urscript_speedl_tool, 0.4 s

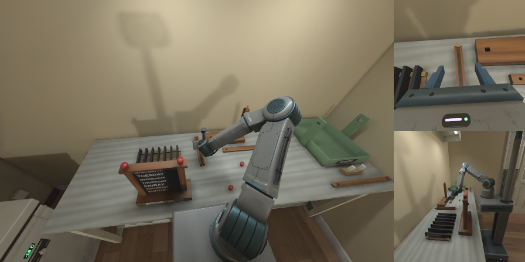R 20 675 573, -12 66 74, 99 0 15, 70. Base. Camera 799, 0 71 71, 100 0 0

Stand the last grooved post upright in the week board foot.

speedl(in_tool([-0.019, -0.002, 0.026, 0.00, 0.00, 0.00]), a=5)
rq_move(93)
set_base([0.000, 0.000, 0.000])
